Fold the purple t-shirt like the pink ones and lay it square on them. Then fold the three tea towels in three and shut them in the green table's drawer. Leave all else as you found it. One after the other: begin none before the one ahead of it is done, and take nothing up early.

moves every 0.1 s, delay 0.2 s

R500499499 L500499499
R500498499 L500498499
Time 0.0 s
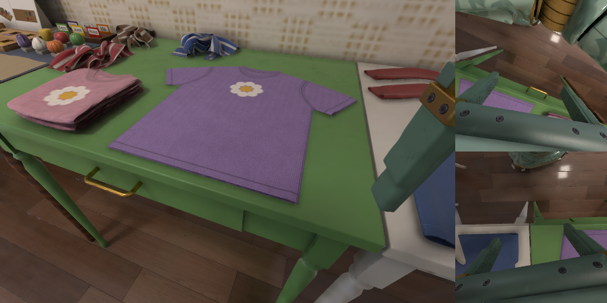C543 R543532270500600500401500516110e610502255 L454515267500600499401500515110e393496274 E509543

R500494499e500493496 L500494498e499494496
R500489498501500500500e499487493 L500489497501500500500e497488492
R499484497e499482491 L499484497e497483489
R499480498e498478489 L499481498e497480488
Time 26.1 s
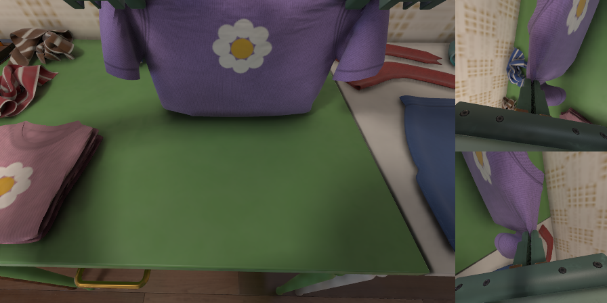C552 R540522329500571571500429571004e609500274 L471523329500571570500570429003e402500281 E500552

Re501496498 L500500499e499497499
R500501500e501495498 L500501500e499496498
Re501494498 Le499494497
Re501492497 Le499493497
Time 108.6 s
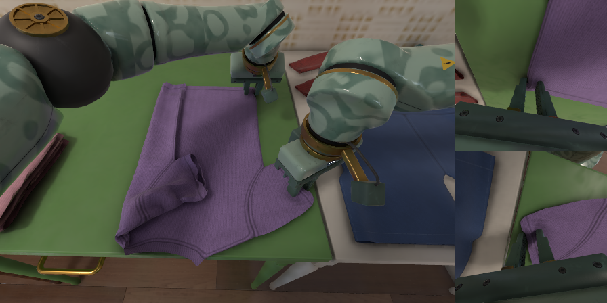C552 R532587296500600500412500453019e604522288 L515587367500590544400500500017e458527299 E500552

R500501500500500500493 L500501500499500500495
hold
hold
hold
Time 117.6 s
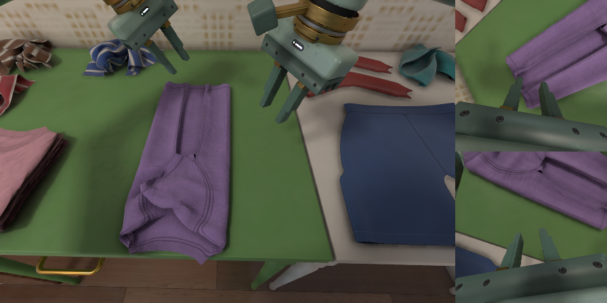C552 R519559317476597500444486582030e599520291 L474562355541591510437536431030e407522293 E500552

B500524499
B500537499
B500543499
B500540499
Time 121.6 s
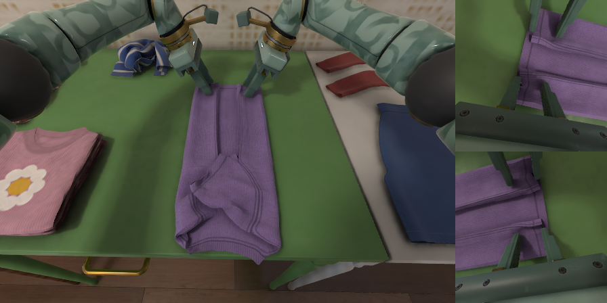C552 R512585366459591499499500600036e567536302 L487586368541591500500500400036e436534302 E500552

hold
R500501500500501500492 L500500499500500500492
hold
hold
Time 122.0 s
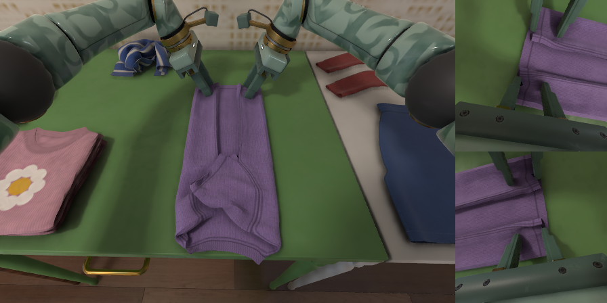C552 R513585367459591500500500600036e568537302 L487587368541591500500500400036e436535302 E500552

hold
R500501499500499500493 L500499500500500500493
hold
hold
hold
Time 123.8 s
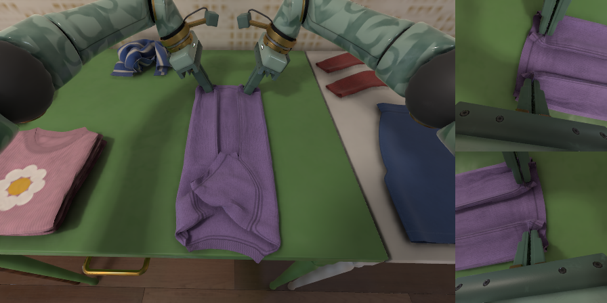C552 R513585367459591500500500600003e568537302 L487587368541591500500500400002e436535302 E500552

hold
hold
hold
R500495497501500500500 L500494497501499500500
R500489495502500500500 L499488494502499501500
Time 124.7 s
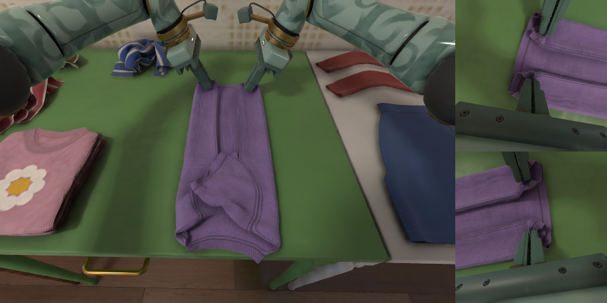C552 R513581364459591503500497600003e573535301 L487582366541591503501503400002e430532301 E500552

R500486488502500500500 L500486488502500500500
R500485487502500500500 L500486486502500500500
R501486486502501500500 L499486485502500500500
R501486484502501500500 L499486484502500500500
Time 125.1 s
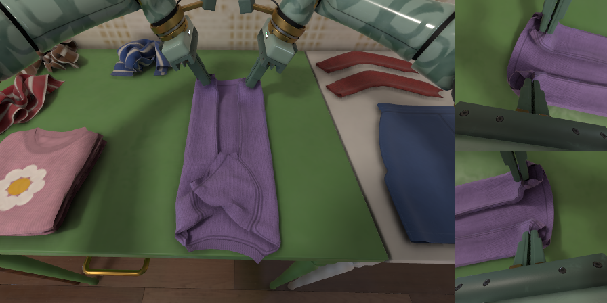C552 R513576361460591506501494600003e579533300 L487577362540591506502506400002e423529300 E500552

R500486483502500500500 L500486482502499500500
R500487484502500500500 L500487483502499500500
R500492489 L499492489
hold
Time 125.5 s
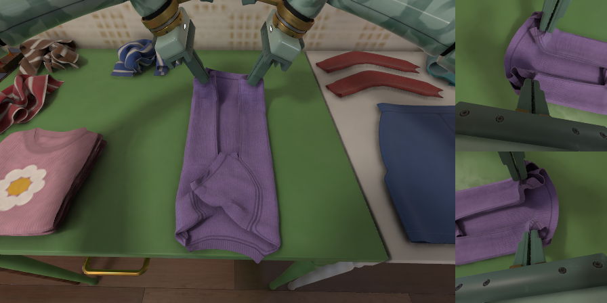C552 R513569353460591510502490600003e586531298 L487570354540591510503510401002e415526297 E500552

hold
hold
hold
hold
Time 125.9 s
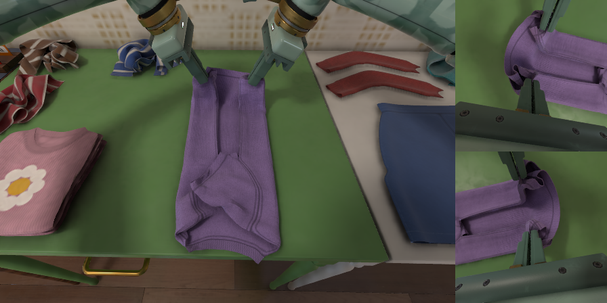C552 R513568352460591510502490599003e588530297 L486569353541591510503510401002e413526296 E500552

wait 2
R500492492502500500500 L500492492502500500500
R500485486503501500500 L500485485504500500500
R501482483504501500500 L499482482504499500500
R500484483504500500500 L500484483503499500500
R501485483503500500500 L500485483503499500500
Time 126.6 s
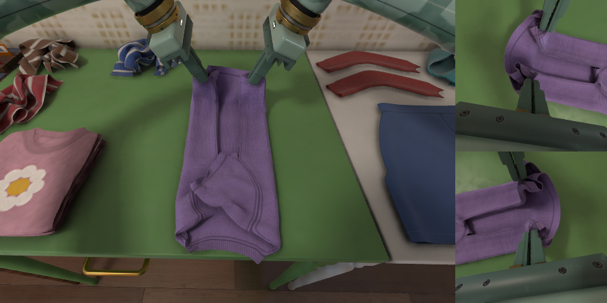C552 R513565349460591513503487599003e590529296 L487566350540591513503513401002e411524295 E500552

R500485482503501500500 L499485482504499500500
R500485481503501500500 L499486481504500500500
R500486482503501500500 L499486482503500500500
R501487483503501500500 L500487482503499500500
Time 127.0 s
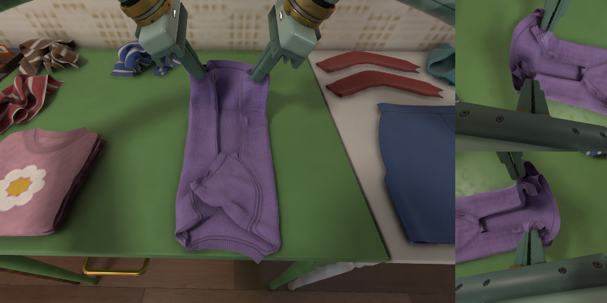C552 R513558341460590518504482598003e595526294 L486559342540590519505518402002e405521292 E500552

R500487481504500500500e507499496 L500487481503499500500
R500488480504500500500e507499496 L500488481503500500500
R500489481503501500500e507495495 L500489481503499500500
R500489481503501500500 L500489480504499500500
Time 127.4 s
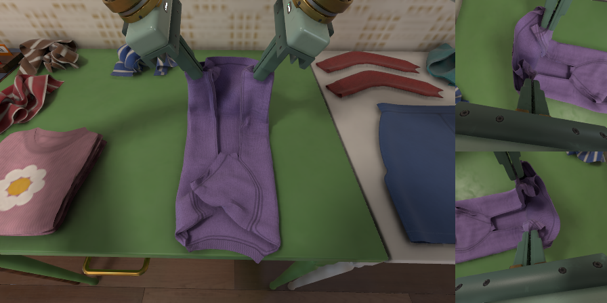C552 R513552334460589523505477597003e599524291 L486553334540588524505523403002e401518289 E500552

R500489480503501500500 L500489480504500500500
R500489479503500500500 L499490480503500500500
R500490480503500500500 L499490479503499500500
R500491479503501500500 L500491479503499500500
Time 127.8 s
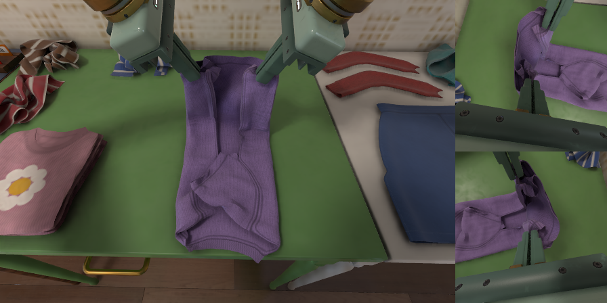C552 R513548325460587528506472596003e602522289 L487549326540587529506529404002e398515286 E500552

R500491480503501500500 L500492480503499500500
R500495488502500500500 L500495488
hold
R500500500 L500500499
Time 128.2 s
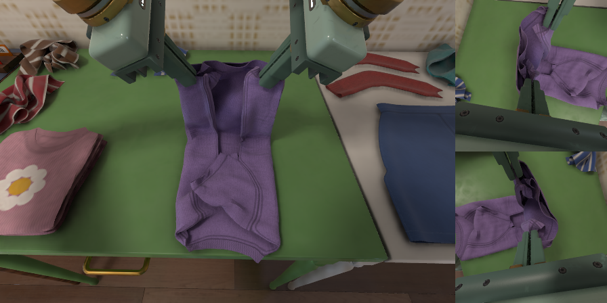C552 R514544317460586533507467594003e604519288 L486545317540585533508533406002e396513284 E500552

hold
L500499499
hold
hold
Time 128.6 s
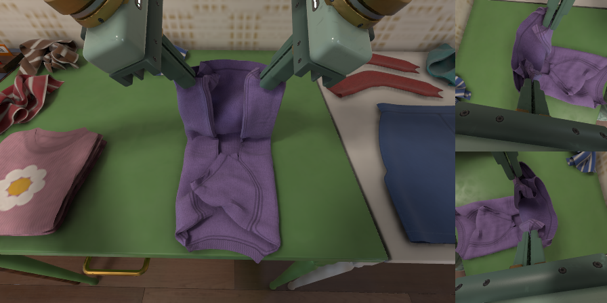C552 R514543316460586533507467594003e604519287 L486545316540585533508533406002e396512283 E500552

L500499500
R500499501 L500499502 B498500500
R500499504 L500499504 B495500500
R500499506 L500499505 B493500500
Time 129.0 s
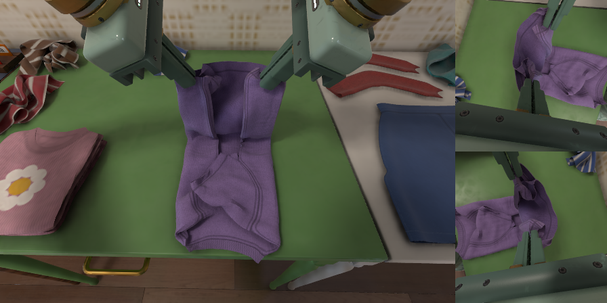C552 R514543316460586533507467594003e604519287 L486544317540585533508533406002e396512284 E500552

R500499507 L500499507 B492500500
R500499509 L500500510 B490500500
R499499511 L500499512 B488500500
R499499512 L500498512 B487500499
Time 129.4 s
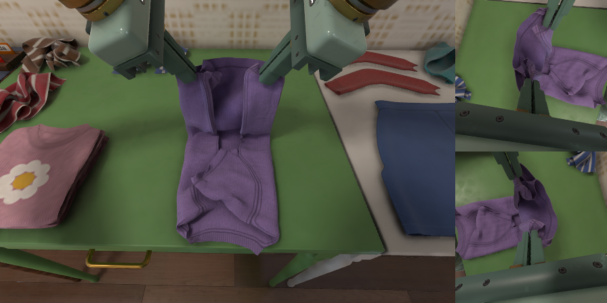C552 R514543319460586533507467594003e603519288 L486545320540585533508533406002e396513285 E500552

R500499513 L500499513501500500500 B486500499
R501499515 L501499514 B485500500
R500499515 L500499515 B485500500
R500499514 L500498514 B485500500
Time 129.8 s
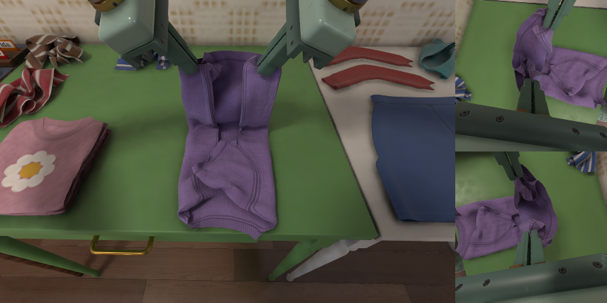C552 R513543325460586533507467594003e602519289 L486545326540586533508533406002e398513286 E500552

R500500515 L500499515 B485500500
R500499515 L500500515 B484500499
R500498513 L500499513 B485500499
R500499512 L500499512 B486500500
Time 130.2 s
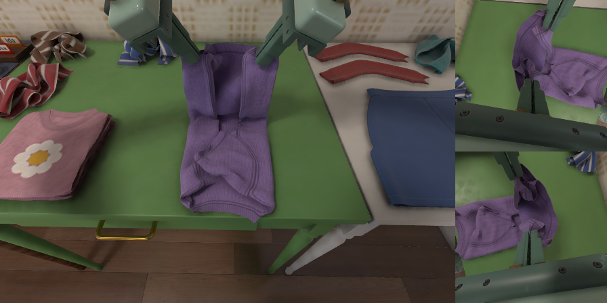C552 R513543332460586533507467594003e600519291 L486544333540585533507533406002e400513287 E500552

R500500511 L500499511 B488500500
R500500511 L500500511 B490500500
R500499509 L500499509 B491500500
R500499506 L500499506 B493500500
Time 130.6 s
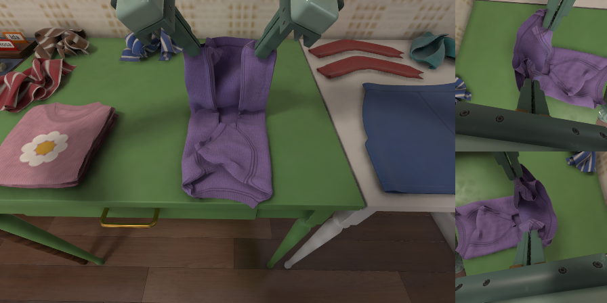C552 R513543337460586533507467594003e598520291 L486545338540585534507533406002e402514288 E500552

R500499504 L500499504 B494500500
L500499502
hold
R499499500 L500499500
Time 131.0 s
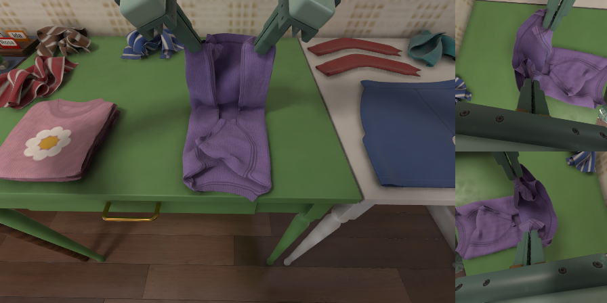C552 R513543340460586533507467594003e597520292 L486545341540585534507534406002e403514289 E500552

hold
hold
hold
hold
hold
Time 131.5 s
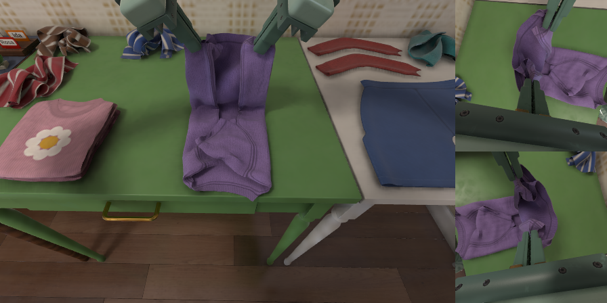C552 R513543340460586533507467594003e597520292 L486545341540585534508534406002e403514289 E500552

R500505493501500500500 L500505493501500500500
R500511487502500500500 L500512487502500500500
R501514484502501500500 L500514484502499500500
R501514484502501500500 L500514484502499500500
R500513485 L500513485502500500500
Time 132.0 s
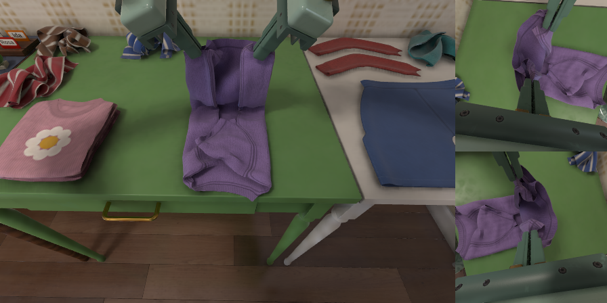C552 R513546338460585535507465594003e598521291 L486547339540585535508535407002e401515288 E500552

R500514484501500500500 L500514485502500500500
R500514484 L500514485
R501513484502500500500 L500514485501500500500
R501513484 L500514485
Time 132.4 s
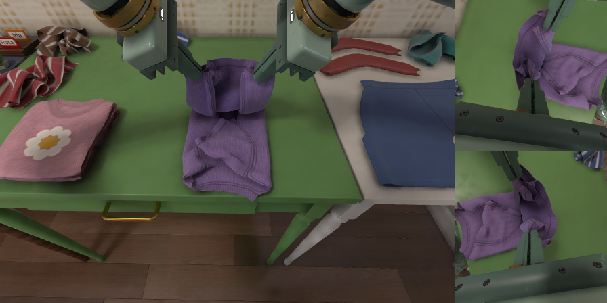C552 R513552331460584537508463593003e602525290 L486553332540584538508538408002e398518287 E500552

R500514484501500500500 L500514484501500500500
R500514485 L500514484501499500500
R500514484501500500500 L500513484501499500500
R500513484 L500513485501500500500
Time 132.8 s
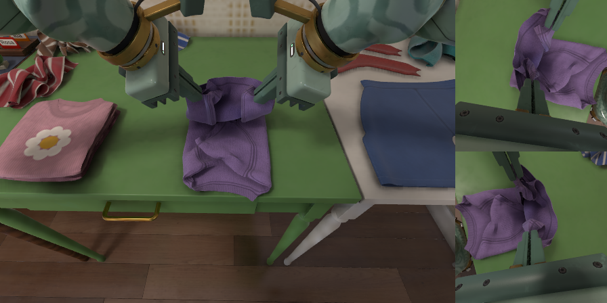C552 R513558324460583539508461592003e605528288 L487560325540583539508539408002e395521286 E500552

R500513484 L500514485
R500514484501501500500 L500514484501500500500
R500514484 L500514484
R500513484 L500514484
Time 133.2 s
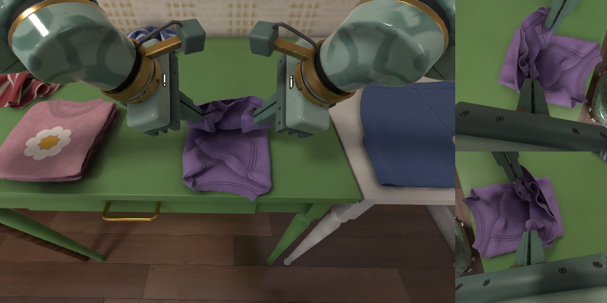C552 R514565318460583539508460591003e607531287 L487566319540583540509540409002e394524286 E500552

R500513484 L500514484501500501500
R500514484 L499514484
R500514483501500500500 L500514484
R500514484 L500514484
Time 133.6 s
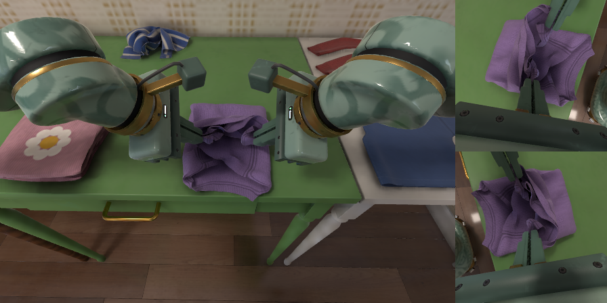C552 R514571311461583540509460591003e607534287 L487572312539582541509541409002e393527285 E500552

R500512485 L500513485
R500507490 L500507491
R500502496
hold
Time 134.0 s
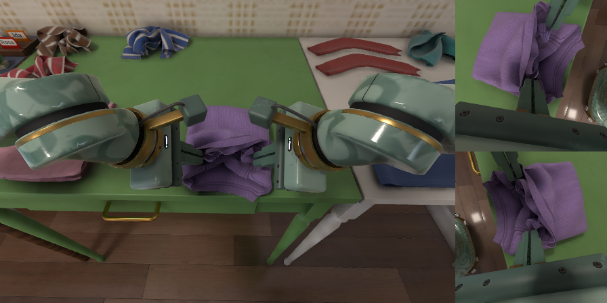C552 R514577304461582541509459591003e607537287 L487579305539582541509541409002e393530286 E500552

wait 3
R500500500 L500500499
L500501500
Re500497497 Le500497498
R500500499e500495495 Le500494495
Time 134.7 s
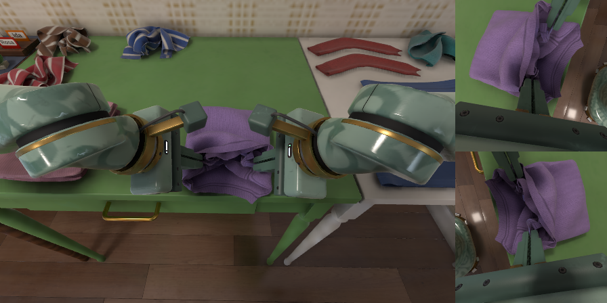C552 R514578303461582541509459591003e607537287 L487579304539582541509541409002e393530286 E500552

R500500499e501495493 Le500494494
Re501494492 L500501499e500494494
R500501500e501492491 Le500493493
Re501492490 Le500492492
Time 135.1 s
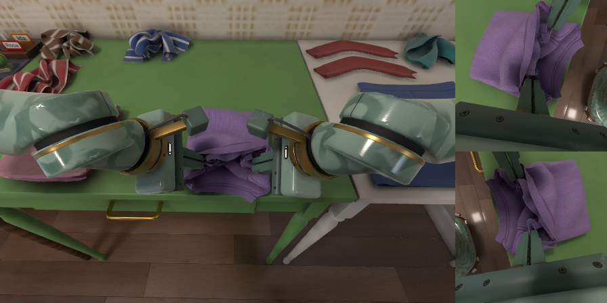C552 R513582305461582541509459591003e608540287 L487583306539582541509541409002e393532287 E500552

Re500491489 Le501491491
Re500491489 L500500500e501491492
Re500491490 L500499500501499499500e501491492
R500499499e500491492 Le501492493
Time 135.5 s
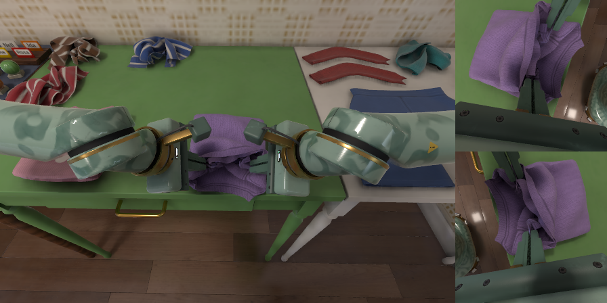C552 R513591310461582541509459591003e608544288 L487592311539583541509541409002e394537288 E500552

Re500492493 L500499500500500500500e501493494
R500498500e500493494 L500498500e501494495
Re500495495 Le501495496
hold
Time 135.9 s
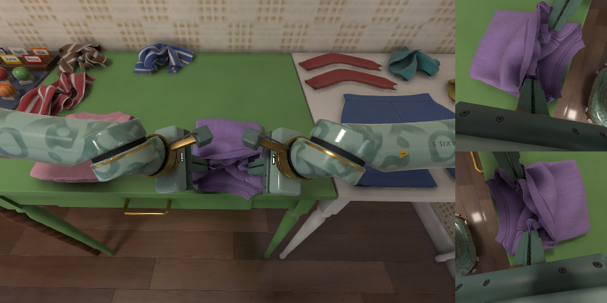C552 R513598314461582541509459591003e608548288 L487599315539582542510541409002e394541289 E500552

R500499499
hold
hold
hold
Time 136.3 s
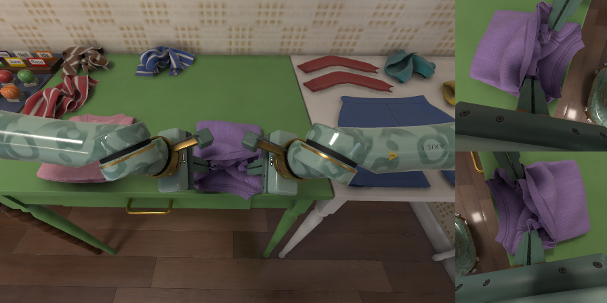C552 R513601316461582541509459591003e607550288 L487603317539582541509541409002e395543290 E500552

hold
R500488499 L500488498
R500477498 L500477497
R500477496 L500477496
